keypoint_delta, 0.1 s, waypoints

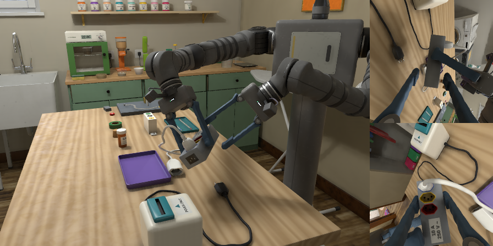R 28 325 737, 37 79 -48, -78 55 31, 61. L 87 303 781, -76 65 8, -63 -76 18, 68. Camera 465, 0 33 94, 100 1 0

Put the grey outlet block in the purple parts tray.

R475504513486526519486498499 L522477493504510506508506504
